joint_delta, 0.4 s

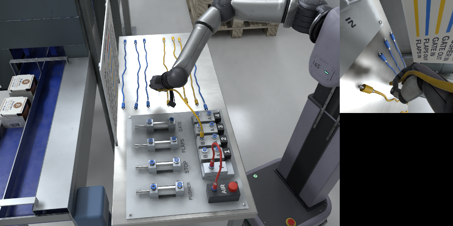R joints 90 44 60 78 54 84 -98, 530 -350 45, -37 -35 -86, 69 -73 0, 0, tips 12 36 91, 16 42 92, 6 38 53, -9 36 46. Torso joints 848. Base. Camera 883 505 893, -29 -62 -73, -91 42 -1

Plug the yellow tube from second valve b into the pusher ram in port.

R531561454600404403427500t505515490i504486489m500500500r500500500 B500500500
